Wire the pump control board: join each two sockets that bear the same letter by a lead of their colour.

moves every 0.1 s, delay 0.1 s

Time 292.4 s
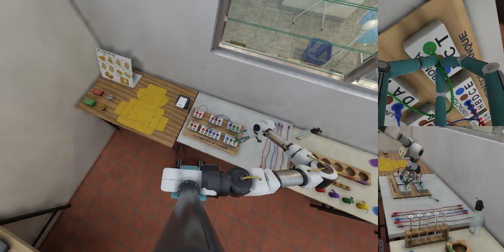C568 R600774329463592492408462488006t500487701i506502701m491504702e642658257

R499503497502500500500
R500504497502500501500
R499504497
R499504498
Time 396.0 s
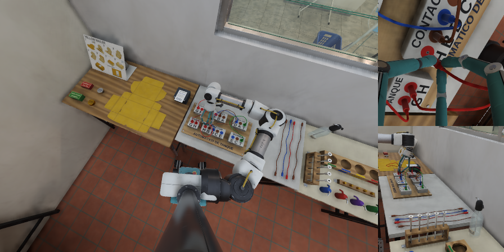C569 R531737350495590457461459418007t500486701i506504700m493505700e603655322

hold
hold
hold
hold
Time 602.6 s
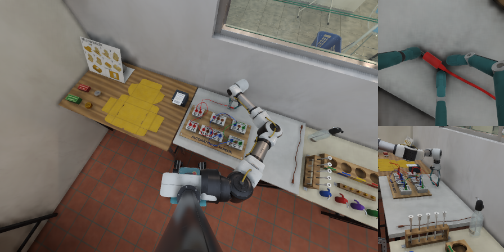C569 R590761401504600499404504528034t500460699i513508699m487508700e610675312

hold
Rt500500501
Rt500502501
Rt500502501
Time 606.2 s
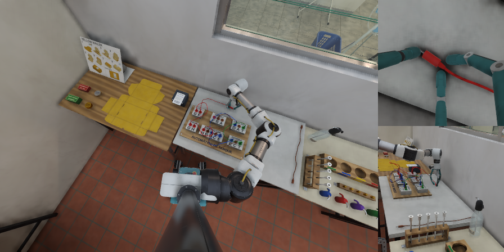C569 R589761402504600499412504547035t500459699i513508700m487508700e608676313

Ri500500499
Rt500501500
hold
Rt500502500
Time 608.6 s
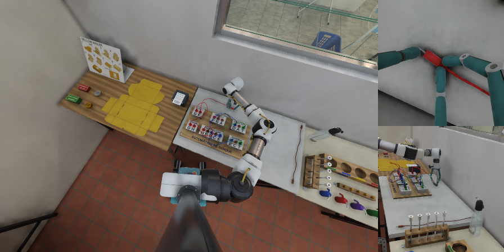C569 R590761401516598491413518546025t500459700i508504700m493503700e603676318

R500497498490500481500
R500497499493500486500
hold
hold
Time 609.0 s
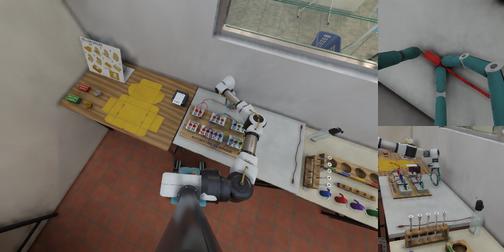C569 R592761400535592482419539543025t500459700i508503700m493504700e592676325

hold
hold
hold
R496499500496500493500
R494499501492500486500
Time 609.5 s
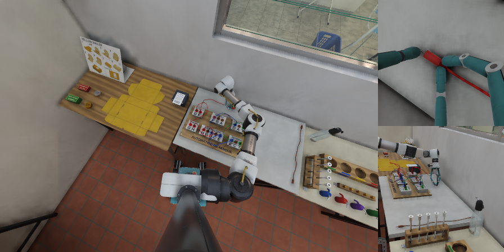C569 R592761400536591481419541543025t500459700i508503700m493504700e590676326

R491500502489500481500
R492499502489500480500
R494497500493500485500
R496496499
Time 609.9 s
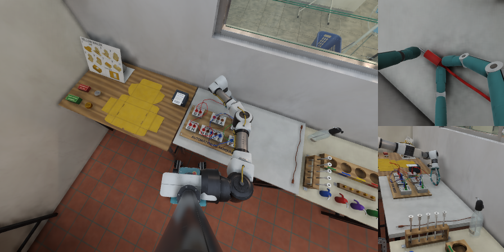C569 R591761400551582472428558538025t500459700i508503700m493504700e571679332

R499496498499500496500
hold
hold
hold
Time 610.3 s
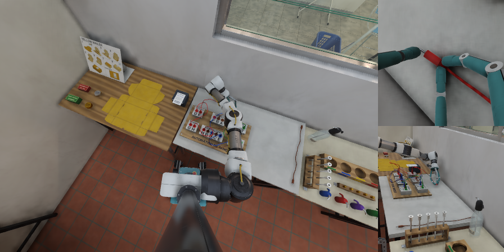C569 R592760401557577470433564536025t500459700i508503700m494504700e563680333

hold
R499498497t500503501i495500499m502499499
Ri493501499
Rt500503501m504498499
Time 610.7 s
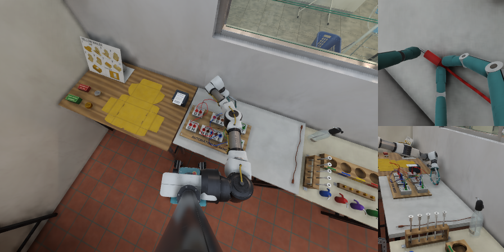C569 R592760401557576470433564536025t500460700i508503700m493504700e562680333

Rt500504501i492501499m507498499
Rt500504501i492500498m508499498
Rt500505500m509499497
Rt500506500
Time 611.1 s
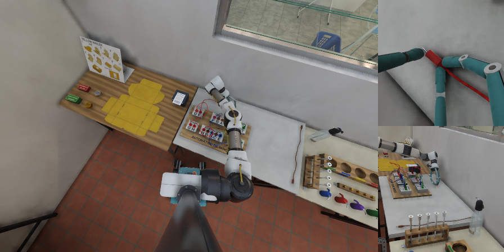C569 R592760401557576470433564536022t500465701i507504701m492504701e562680333

hold
hold
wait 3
R499497496
R499497495
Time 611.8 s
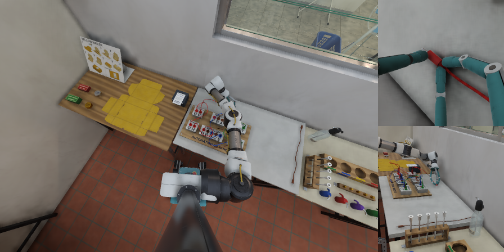C569 R592760401557576470433564536018t500471701i507504701m492504700e562680333

hold
hold
hold
hold
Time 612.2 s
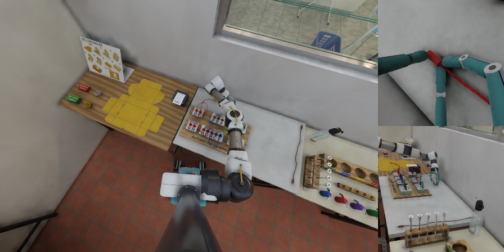C569 R592760400557577470433564536018t500471701i507504701m492504700e564680333

hold
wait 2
Rt500506499i498498498m504499498
Rm505498498
Rt500506499i497498498m507498497
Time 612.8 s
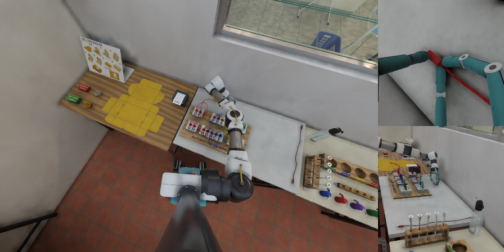C569 R592760400557576470433564536015t500475701i508504700m492504700e564680333

Rt500505500i494498498m508498498
Rt500504500i492499498m508499498
Rt500505500i491500498m508500498
hold
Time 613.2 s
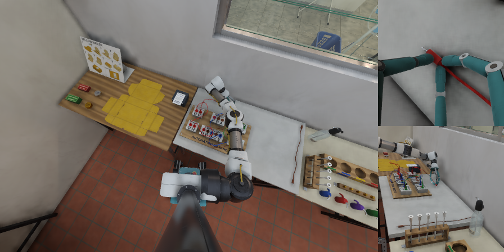C569 R592760400557576470433564536011t500481700i509503700m494503700e564680333

hold
hold
Rt500498499i504502500m497502499
Ri503502499
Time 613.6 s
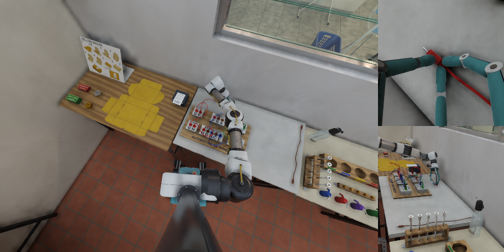C569 R592760400557576470433564536009t500484700i508504700m493504700e564680333

Rt500497499m497502499
Rt500495500i503502500m495502500
Rt500495500
Rt500494500
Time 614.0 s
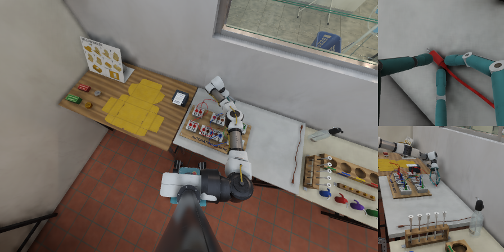C569 R592760400557576470433564536019t500479699i512506700m488506699e564680333

Rt500494501
Rt500494501
Rt500494500m500501500
hold
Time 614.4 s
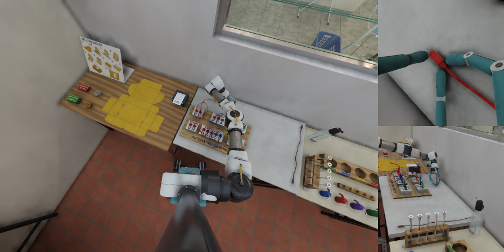C569 R592760400557576470433564536026t500471700i513507700m487507699e564680333

Rt500495500
Rt500494500
Rt500494500
Rt500495500
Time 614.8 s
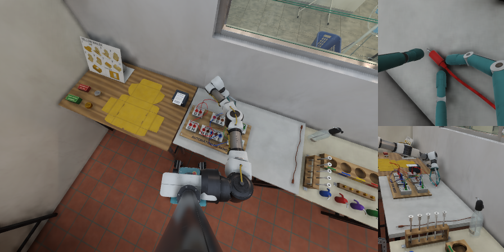C569 R592760400557576470433564536031t500464700i513507700m487508699e564680333

R499495497502499503500
R500491496504499507500e537488494
R503487496507499513500
R504486495509499518500
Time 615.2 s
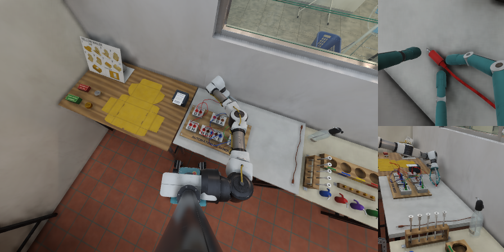C569 R592759400554580472430561537034t500460700i513507700m487508699e570679332

R504487495511498521500
R504488495511498521500
R505488495511498522500
R505488495511498522500
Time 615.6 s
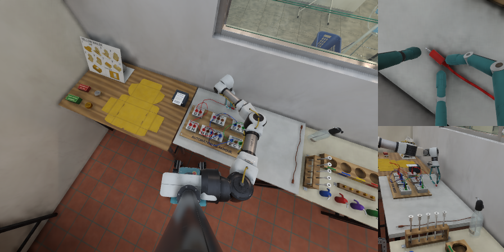C569 R592757400535592483418539541034t500460700i513507700m487508699e591674326

R506489495511498522500
R506490495511498522500
R505491495509499518500
R503493497
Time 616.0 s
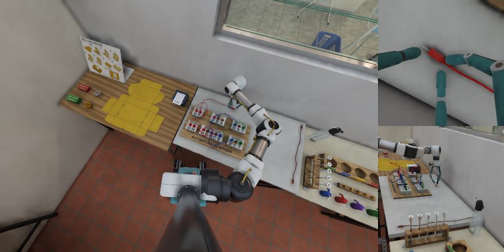C569 R592755399511599495410512542034t500460700i513507700m487508699e607673315

hold
R499498499501500502500
hold
hold
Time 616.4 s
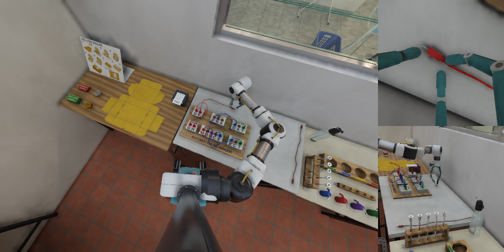C569 R592754399504600499410504543034t500460700i513507700m487508699e612673311

R499503499500501500500
R498509499499503500500
R498514499499504500500
R498515499500504500500
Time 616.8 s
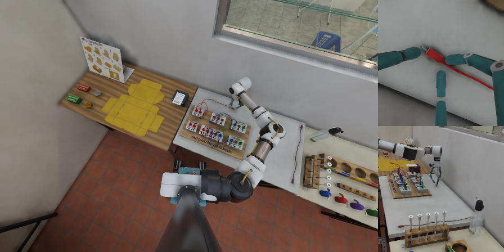C569 R592756399504600498410504544034t500460700i513507700m487508699e612673311

R498513498500503500500
R499511498
hold
hold
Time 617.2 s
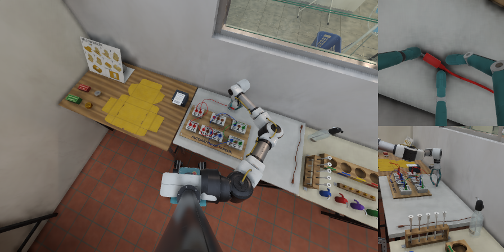C569 R592761399504600498412504547034t500460700i513507700m487508699e611676311

Rt500500499
hold
hold
hold
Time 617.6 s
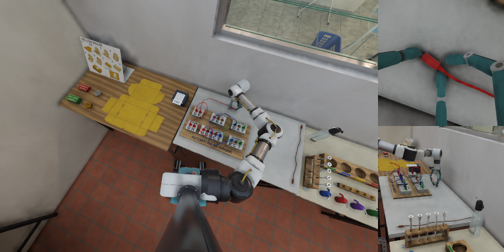C569 R592761399504600498412504547034t500460699i513507700m487508699e610676311

Rt500500501
Rt500501501
R499499501t500501501
Rt500502501
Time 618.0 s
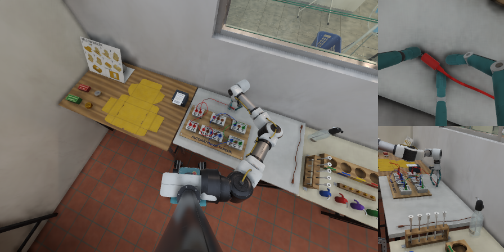C569 R592761399504600498412504547034t500460700i513507700m487508699e610676311

hold
Rt500501499i500501499
hold
Rt500498499
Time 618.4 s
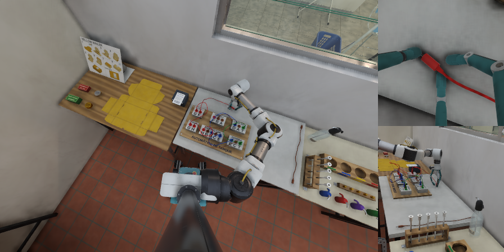C569 R592761400504600498412504547034t500461700i513507699m487508699e610676312

Rt500498499
Rt500498499
Rt500499500i500500501
Rt500500501
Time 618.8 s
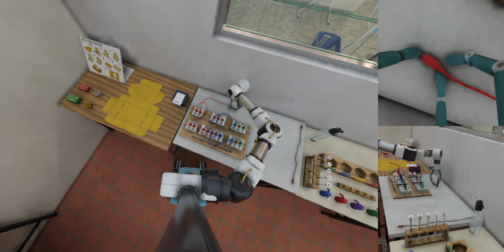C569 R592761400504600498412504547035t500459698i513508699m487508699e610676312

Rt500502501
R499498499t500502501
Rt500503501
R499497501500505500500
